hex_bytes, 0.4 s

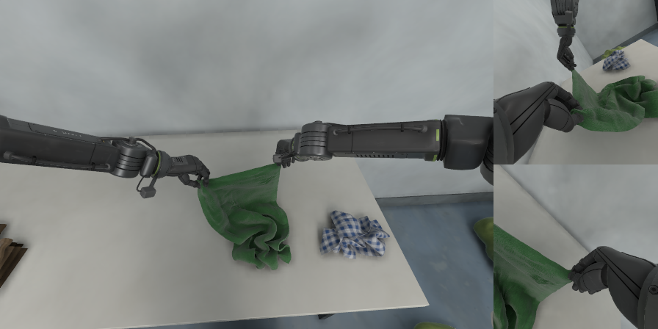R 101 496 432, -7 100 -1, -20 0 98, 0, tips 19 45 101, 18 53 108, 4 33 99, -11 38 102, -23 40 92. L -126 495 359, 22 97 2, -86 21 -47, 0, tips 13 -36 103, 18 -50 105, 6 -49 106, -11 -43 102, -23 -44 92. Base. Head 0 49. Camera 1500, 0 75 66, 100 0 0

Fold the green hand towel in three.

88978D5908028907D2FFF8008008008008008008008008008008008008008008007A17AB58686F8777A8FFA800800800800800800800800800800800800800800800800800800800800
